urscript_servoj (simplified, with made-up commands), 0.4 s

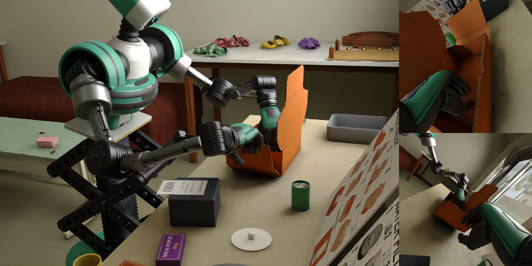R joints 52 35 -3 76 102 -99 -72, 564 -246 857, 8 51 -86, 4 86 51, 23, tips 15 28 124, 21 65 125, 4 66 125, -12 66 121, -27 68 109. L joints 56 29 -42 100 57 -75 -12, 553 41 758, 0 0 -100, -54 84 0, 22, tips 15 -28 125, 21 -65 125, 4 -66 125, -13 -66 121, -28 -68 109. Torso joints 138. Base. Camera 911 -1264 1311, -39 85 -34, 92 40 -6
right: servoj([0.9063, 0.6094, -0.0528, 1.3269, 1.7781, -1.7300, -1.2511])
right: rq_move(195)
right: set_thumb([0.015, 0.028, 0.124])
right: set_index([0.021, 0.065, 0.125])
right: set_middle([0.004, 0.066, 0.125])
right: set_ring([-0.012, 0.066, 0.121])
right: set_little([-0.027, 0.068, 0.109])
left: servoj([0.9719, 0.4993, -0.7249, 1.7537, 0.9908, -1.3055, -0.2094])
left: rq_move(197)
left: set_thumb([0.015, -0.028, 0.125])
left: set_index([0.021, -0.065, 0.125])
left: set_middle([0.004, -0.066, 0.125])
left: set_ring([-0.013, -0.066, 0.121])
left: set_little([-0.028, -0.068, 0.109])
set_torso([0.138])
set_base([0.000, 0.000, 0.0000])

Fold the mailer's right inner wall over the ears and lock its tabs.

right: servoj([0.8124, 0.5364, -0.0592, 1.3175, 1.7421, -1.6499, -1.4344])
right: set_thumb([0.015, 0.027, 0.124])
right: set_index([0.021, 0.066, 0.126])
right: set_middle([0.004, 0.065, 0.125])
left: servoj([0.9538, 0.5011, -0.7292, 1.7447, 0.9863, -1.2827, -0.2209])
left: rq_move(200)
left: set_thumb([0.017, -0.029, 0.124])
left: set_index([0.021, -0.066, 0.125])
set_base([0.000, 0.000, -0.0002])
